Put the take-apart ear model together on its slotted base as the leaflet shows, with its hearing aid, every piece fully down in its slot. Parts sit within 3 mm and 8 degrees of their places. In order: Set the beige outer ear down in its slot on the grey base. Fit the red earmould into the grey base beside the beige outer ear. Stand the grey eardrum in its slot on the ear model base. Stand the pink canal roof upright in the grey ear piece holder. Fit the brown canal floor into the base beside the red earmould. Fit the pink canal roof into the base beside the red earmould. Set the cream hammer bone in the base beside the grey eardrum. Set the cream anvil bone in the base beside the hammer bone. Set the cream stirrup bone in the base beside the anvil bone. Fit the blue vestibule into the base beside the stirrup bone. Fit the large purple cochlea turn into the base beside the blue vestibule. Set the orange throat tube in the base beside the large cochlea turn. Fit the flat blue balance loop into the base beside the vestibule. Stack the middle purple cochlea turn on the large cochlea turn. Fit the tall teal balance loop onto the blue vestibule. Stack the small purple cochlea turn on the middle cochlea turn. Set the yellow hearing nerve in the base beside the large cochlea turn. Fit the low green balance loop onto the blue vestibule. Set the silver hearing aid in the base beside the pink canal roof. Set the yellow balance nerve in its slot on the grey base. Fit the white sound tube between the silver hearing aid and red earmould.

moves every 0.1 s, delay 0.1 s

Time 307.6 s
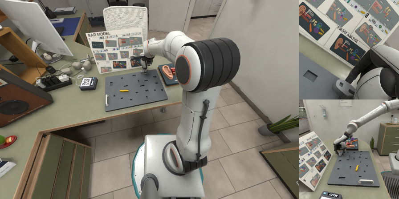C556 R490641417500600500477500597014t521541677i522591679m509562605r486557594l470556584e529536294

Rt501509497i502488496m500500496r500500496l500500497
R501498499t501514496i502483496l501500496
R501494499i502485496m500500495r500500496l501501496
R501488499i502485496m500500495r500500496l501501496
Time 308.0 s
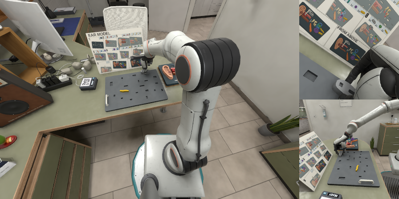C556 R490640417500600499477500597013t522542676i522589678m509562602r486557590l470556581e529536294

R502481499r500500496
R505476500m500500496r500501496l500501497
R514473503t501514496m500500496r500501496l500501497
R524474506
